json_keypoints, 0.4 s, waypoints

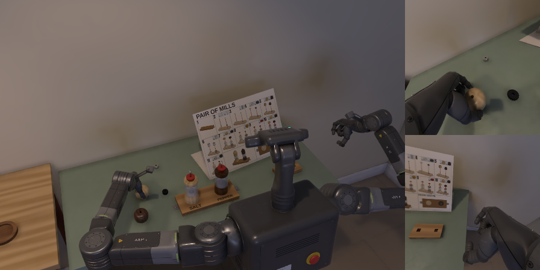R 370 -471 175, 12 38 -92, 95 -30 0, 29, tips 16 17 107, 16 77 107, 6 43 74, -10 40 66, -21 40 59. L 538 337 28, -1 -28 -96, -100 0 1, 33, tips 15 -13 124, 15 -78 125, 6 -44 67, -9 -40 59, -21 -39 54. Base. Camera -531 452 1164, 73 -27 -63, -36 -93 -2
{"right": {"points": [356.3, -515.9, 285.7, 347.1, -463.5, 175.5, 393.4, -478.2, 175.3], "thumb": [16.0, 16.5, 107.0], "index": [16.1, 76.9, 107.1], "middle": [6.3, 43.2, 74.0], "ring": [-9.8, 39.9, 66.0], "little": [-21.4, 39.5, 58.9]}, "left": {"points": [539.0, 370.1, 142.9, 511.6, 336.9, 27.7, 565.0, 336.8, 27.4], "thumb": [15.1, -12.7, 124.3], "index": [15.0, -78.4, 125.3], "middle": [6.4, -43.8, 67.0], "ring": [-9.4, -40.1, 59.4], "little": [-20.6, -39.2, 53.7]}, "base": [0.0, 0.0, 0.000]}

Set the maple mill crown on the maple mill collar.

{"right": {"points": [356.0, -515.9, 285.8, 347.0, -463.5, 175.5, 393.2, -478.2, 175.4], "thumb": [15.9, 16.1, 106.8], "index": [16.1, 77.0, 107.1], "middle": [6.3, 43.4, 73.3], "ring": [-9.8, 40.0, 65.6], "little": [-21.2, 39.5, 58.7]}, "left": {"points": [524.4, 345.1, 210.0, 503.4, 312.4, 94.8, 542.2, 311.1, 94.7], "thumb": [16.1, -26.5, 122.7], "index": [16.2, -65.9, 123.8], "middle": [6.7, -43.8, 63.1], "ring": [-9.9, -40.7, 57.6], "little": [-20.5, -40.2, 52.2]}, "base": [0.0, -0.1, 0.000]}
